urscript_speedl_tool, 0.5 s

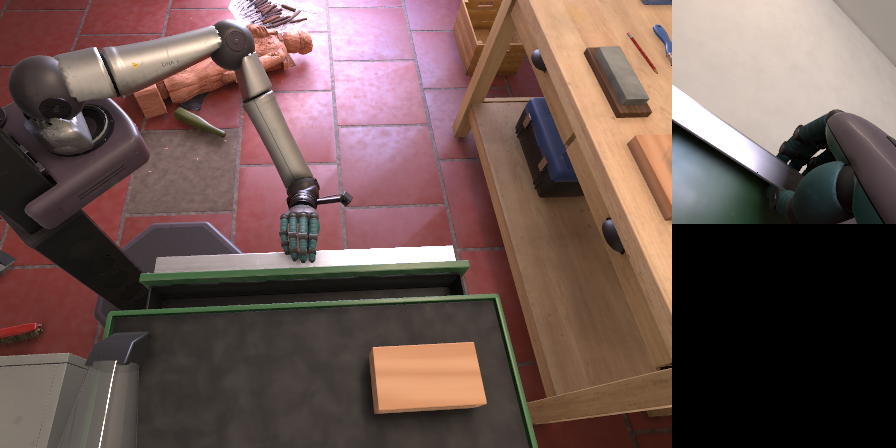R -31 759 338, 3 14 -99, 1 -99 -14, 15, tips 16 38 123, 21 68 125, 5 68 124, -12 68 121, -27 66 109. Camera 1672, 3 88 48, 100 -3 0

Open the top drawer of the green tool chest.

speedl(in_tool([0.000, -0.025, -0.154, 0.11, 0.01, 0.00]), a=5)
rq_move(253)
set_thumb([0.000, 0.000, 0.000])
set_index([0.000, 0.000, 0.000])
set_middle([0.000, 0.000, 0.000])
set_ring([0.000, 0.000, 0.000])
set_little([0.000, 0.000, 0.000])
